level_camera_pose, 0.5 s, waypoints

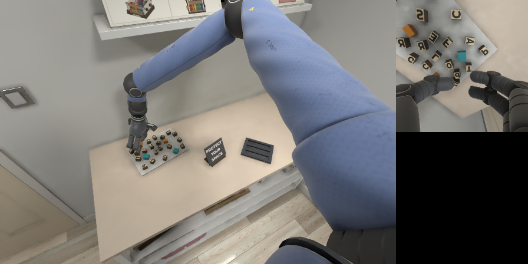R -298 690 614, -19 98 2, -24 -2 -97, 25, tips 0 -25 158, 15 23 160, -15 23 160. Camera 818, 0 70 71, 100 0 0
R426672403481598502476498403025t500500500i500500500m500500500

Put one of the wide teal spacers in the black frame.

R428697403481598502483498402025
